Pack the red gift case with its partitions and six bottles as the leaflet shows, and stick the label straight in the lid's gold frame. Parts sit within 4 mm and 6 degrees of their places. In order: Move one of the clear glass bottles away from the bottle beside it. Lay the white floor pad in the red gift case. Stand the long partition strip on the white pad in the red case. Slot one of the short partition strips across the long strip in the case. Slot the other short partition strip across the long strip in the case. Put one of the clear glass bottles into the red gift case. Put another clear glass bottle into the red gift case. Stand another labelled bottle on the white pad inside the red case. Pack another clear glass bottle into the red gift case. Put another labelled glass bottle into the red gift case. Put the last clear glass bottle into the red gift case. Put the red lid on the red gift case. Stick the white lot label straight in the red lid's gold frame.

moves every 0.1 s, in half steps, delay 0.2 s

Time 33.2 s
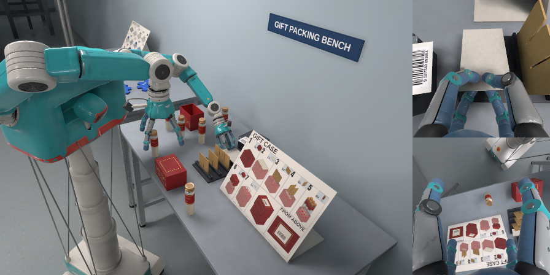C534 R469626436501600500550500587126t500427623i572500623m500572623r428500623e403564407 L536718547537570439464450421012t500511622i512500622m500485623r486500623e468635611

hold
Le498508501
Le492516502
Le490524501
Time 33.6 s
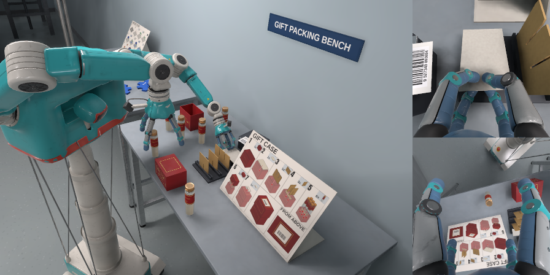C534 R469626436501600500550500587126t500427623i572500623m500572623r428500623e403564407 L536718547537570439464450421012t500511622i512500622m500485623r486500623e467636611

Le486524502
Le484528501
Le485532499
Le480534498
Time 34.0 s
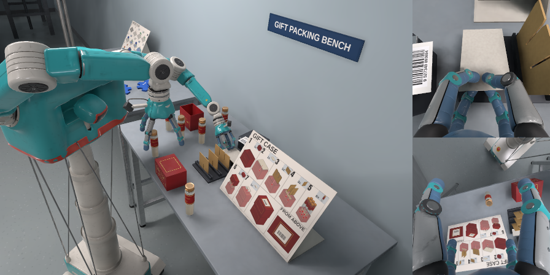C534 R469626436501600500550500587126t500427623i572500623m500572623r428500623e403564407 L536718547537570438464450421012t500511622i512500622m500485623r486500623e464642613

Le480538496
Le477542495
Le480538492
hold
